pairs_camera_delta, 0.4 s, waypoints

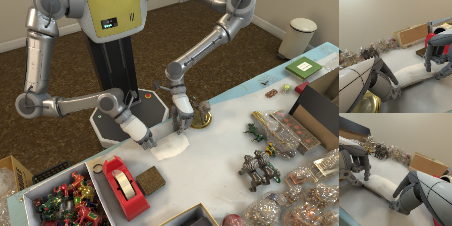R -71 117 877, 32 57 76, 60 50 -63, 3, tips 16 36 134, 17 65 135, 7 47 77, -11 43 68. L 33 69 917, -18 83 52, -55 -52 65, 4, tips 16 -36 134, 17 -65 135, 7 -48 74, -11 -44 68. Camera 768, 0 -64 -76

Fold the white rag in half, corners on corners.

R: position x=-2 y=-19 z=-19 rotation rx=+0.3 ry=+0.0 rz=+0.0 grip=+6 thumb thumb_x=-1 thumb_y=-5 thumb_z=+0 index index_x=-1 index_y=+4 index_z=+1 middle middle_x=+0 middle_y=+1 middle_z=+3 ring ring_x=+0 ring_y=+0 ring_z=+3 | L: position x=-2 y=-19 z=-18 rotation rx=+0.1 ry=-0.2 rz=+0.2 grip=+6 thumb thumb_x=-1 thumb_y=+4 thumb_z=+0 index index_x=-1 index_y=-4 index_z=+0 middle middle_x=-1 middle_y=+0 middle_z=+3 ring ring_x=+0 ring_y=+1 ring_z=+3
